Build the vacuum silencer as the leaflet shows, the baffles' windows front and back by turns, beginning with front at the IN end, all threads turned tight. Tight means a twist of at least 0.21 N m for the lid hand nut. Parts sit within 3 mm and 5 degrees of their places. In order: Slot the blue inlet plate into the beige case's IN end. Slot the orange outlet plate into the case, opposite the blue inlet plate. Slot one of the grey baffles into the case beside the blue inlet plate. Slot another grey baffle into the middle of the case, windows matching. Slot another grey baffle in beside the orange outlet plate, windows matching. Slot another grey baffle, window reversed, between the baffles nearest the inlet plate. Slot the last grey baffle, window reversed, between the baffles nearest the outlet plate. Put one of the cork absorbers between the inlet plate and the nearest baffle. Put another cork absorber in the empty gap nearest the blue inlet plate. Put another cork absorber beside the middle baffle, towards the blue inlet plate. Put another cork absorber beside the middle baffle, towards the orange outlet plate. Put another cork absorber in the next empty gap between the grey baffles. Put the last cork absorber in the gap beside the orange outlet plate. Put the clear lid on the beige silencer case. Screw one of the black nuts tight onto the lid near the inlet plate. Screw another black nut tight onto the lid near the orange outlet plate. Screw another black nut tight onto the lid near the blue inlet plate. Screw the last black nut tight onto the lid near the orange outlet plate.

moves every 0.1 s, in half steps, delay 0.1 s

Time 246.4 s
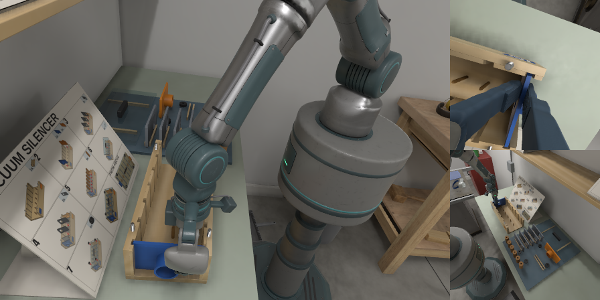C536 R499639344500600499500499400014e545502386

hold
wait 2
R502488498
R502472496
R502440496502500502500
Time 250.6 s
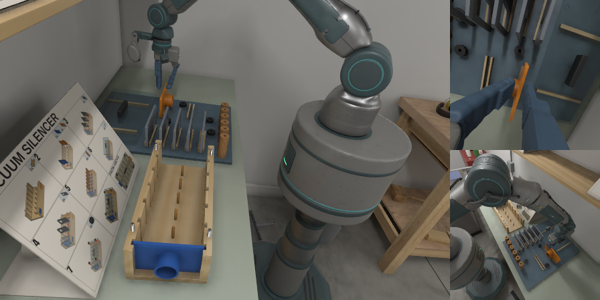C536 R459627512500600500400500502020e529505479

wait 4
R502496494
R502496492
hold
hold
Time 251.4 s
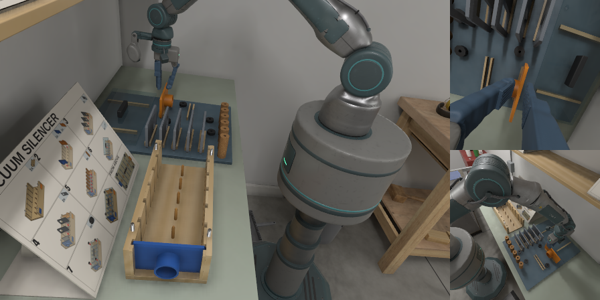C536 R459627511500600500400500502020e529505479

hold
R502510498
R504524496500498500500
R504544496
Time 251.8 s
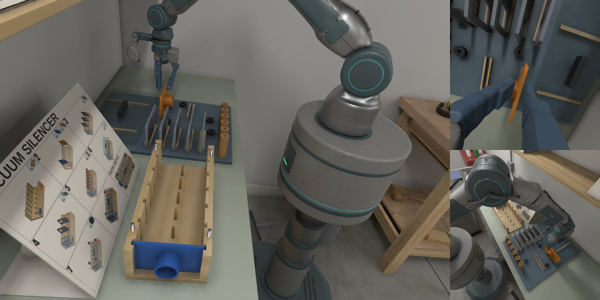C536 R459628511500600500400500502020e528505479

R502554498
R504550498
R506534498
R506514496
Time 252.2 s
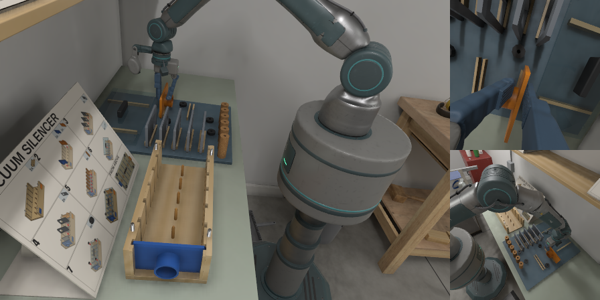C536 R459639511500600500400500501020e525511480

hold
hold
R502498498500500500480
hold
hold
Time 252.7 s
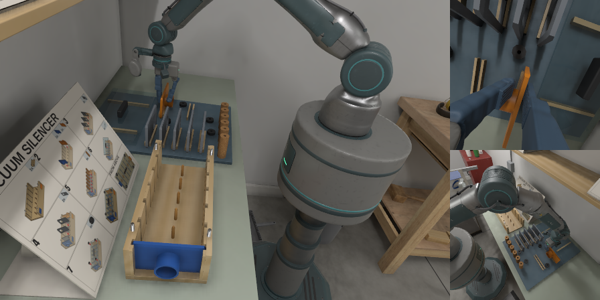C536 R459640511500600500400500501020e525512481

hold
hold
R502496498
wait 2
R502484498
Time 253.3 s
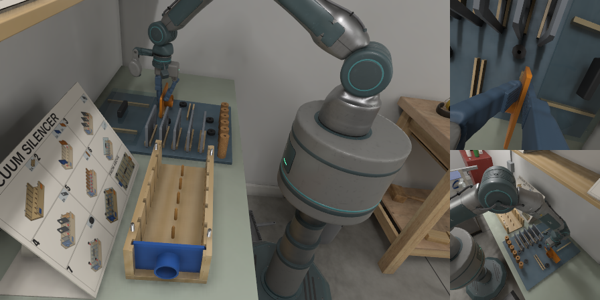C536 R459640511500600500400500501008e525512481

R502466498
R502436498
R502410496
R508388488500494500500
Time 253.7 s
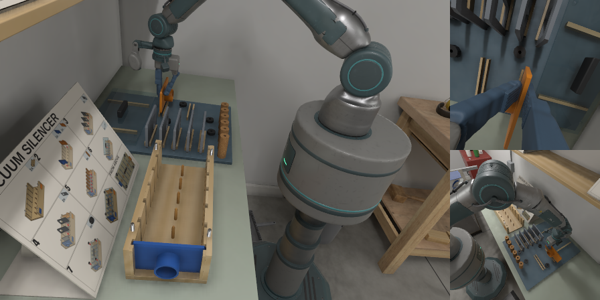C536 R459632511500600500400500501008e527509480

R514384474500486500500
R526400448500472498500
R537428423500460498500
R548462400500446498500
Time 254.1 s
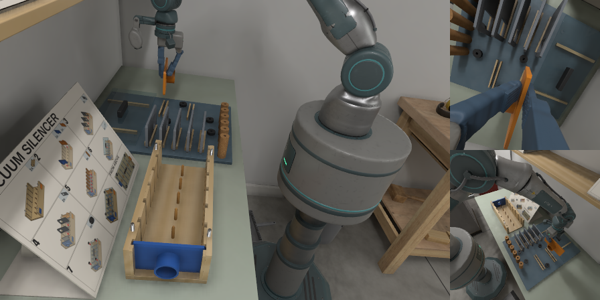C536 R463611504500600500401500487008e535494474

R555484384500438498500
R560494378501434498500
R560496378500434500500
R560498378498434499500
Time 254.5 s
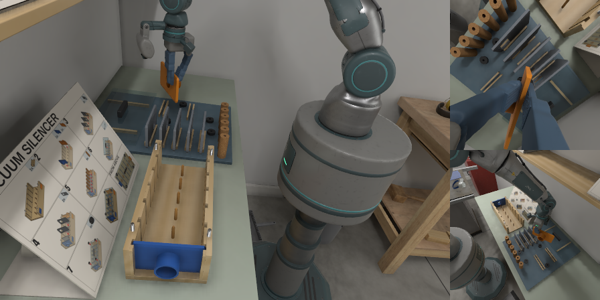C536 R474607481500600501416500446008e543482462

R561498378498432499500
R559498379499432499500
R558498379499434498500
R560498379499434498500
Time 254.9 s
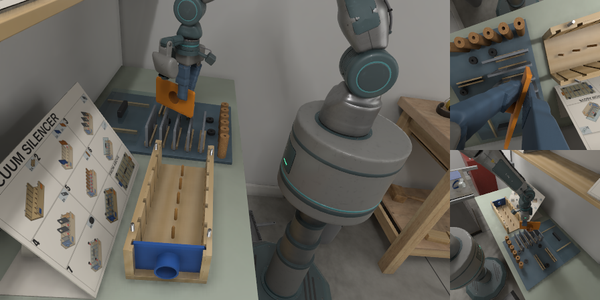C536 R486607456499600501451500413008e551475450

R559498383499436498500
R552504398497444499500
R542512419498454498500
R524520451498472500500
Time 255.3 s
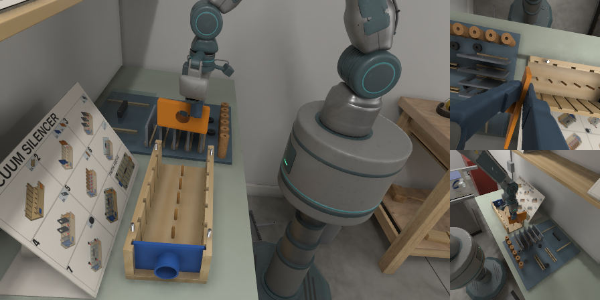C536 R497608434500600501491501400008e558471440

R511524478498488500500
R502520494
R502514500
R502510502
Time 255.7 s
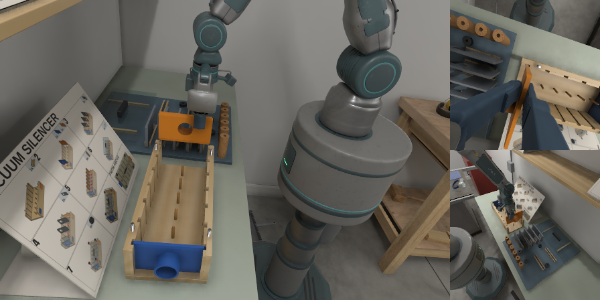C536 R499613429500600500500500400008e556472436

R502506502
R502502502
hold
hold
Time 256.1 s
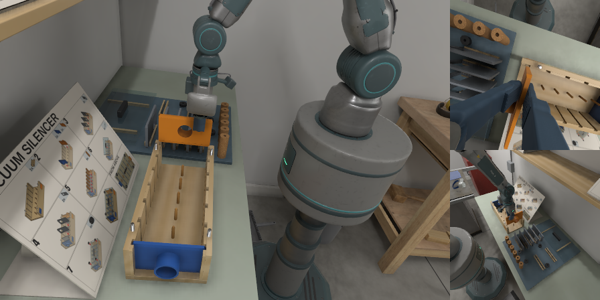C536 R499615429500600500500500400008e554473436

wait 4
R502498504
hold
hold
hold
R506504498
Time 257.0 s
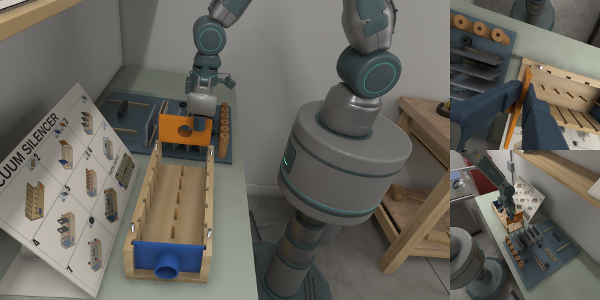C536 R499615429500600500500500400008e554473437

R506512496500498502500
R506510498
R504504500
R502504502
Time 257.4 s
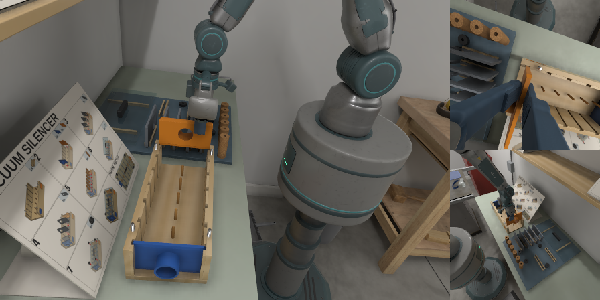C536 R499617429500600500501500400008e553474436

R502512502
R502528500
R502542500
R502556502
